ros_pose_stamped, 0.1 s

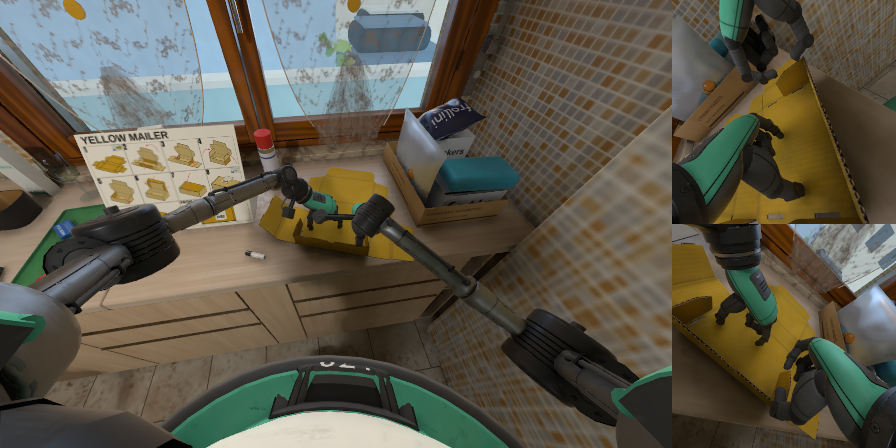R 455 -36 80, 1 -3 -100, 100 1 1, 17, tips 17 24 107, 19 67 107, 6 43 68, -9 40 60, -22 40 54. L 527 64 16, 2 -1 -100, -12 99 -1, 52, tips 15 0 124, 15 -90 125, 6 -43 72, -10 -41 64, -22 -40 58. Base. Head 3 50. Camera 73 5 578, 64 4 -77, 6 -100 0
right_pose: {position: {x: 0.4551, y: -0.0356, z: 0.0799}, orientation: {x: 0.703, y: 0.711, z: -0.007, w: 0.013}}
right_gripper: {position: 0.0167}
right_thumb: {thumb_x: 0.0173, thumb_y: 0.0238, thumb_z: 0.1067}
right_index: {index_x: 0.0194, index_y: 0.0675, index_z: 0.1073}
right_middle: {middle_x: 0.0064, middle_y: 0.0435, middle_z: 0.0679}
right_ring: {ring_x: -0.0093, ring_y: 0.0399, ring_z: 0.0604}
right_little: {little_x: -0.0218, little_y: 0.0398, little_z: 0.0542}
left_pose: {position: {x: 0.5271, y: 0.0641, z: 0.0164}, orientation: {x: -0.061, y: 0.998, z: -0.004, w: 0.009}}
left_gripper: {position: 0.0523}
left_thumb: {thumb_x: 0.0154, thumb_y: 0.0005, thumb_z: 0.1242}
left_index: {index_x: 0.0146, index_y: -0.0904, index_z: 0.1255}
left_middle: {middle_x: 0.0062, middle_y: -0.0432, middle_z: 0.0716}
left_ring: {ring_x: -0.0100, ring_y: -0.0407, ring_z: 0.0638}
left_little: {little_x: -0.0216, little_y: -0.0396, little_z: 0.0576}
base: {forward: 0.0000, left: 0.0000, turn_left: 0.000}
head: {pan: 0.059, tilt: 0.876}

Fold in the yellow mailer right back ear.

right_pose: {position: {x: 0.4987, y: -0.0697, z: 0.0867}, orientation: {x: 0.651, y: 0.758, z: -0.011, w: 0.038}}
right_gripper: {position: 0.0285}
right_thumb: {thumb_x: 0.0154, thumb_y: 0.0167, thumb_z: 0.1072}
right_index: {index_x: 0.0173, index_y: 0.0773, index_z: 0.1072}
right_middle: {middle_x: 0.0064, middle_y: 0.0435, middle_z: 0.0729}
right_ring: {ring_x: -0.0093, ring_y: 0.0399, ring_z: 0.0624}
right_little: {little_x: -0.0207, little_y: 0.0388, little_z: 0.0581}
left_pose: {position: {x: 0.5254, y: 0.0678, z: -0.0029}, orientation: {x: -0.060, y: 0.998, z: -0.004, w: 0.005}}
left_gripper: {position: 0.0486}
left_thumb: {thumb_x: 0.0153, thumb_y: -0.0035, thumb_z: 0.1248}
left_index: {index_x: 0.0149, index_y: -0.0904, index_z: 0.1260}
left_middle: {middle_x: 0.0062, middle_y: -0.0432, middle_z: 0.0722}
left_ring: {ring_x: -0.0101, ring_y: -0.0408, ring_z: 0.0640}
left_little: {little_x: -0.0213, little_y: -0.0397, little_z: 0.0576}
base: {forward: 0.0000, left: -0.0001, turn_left: 0.000}
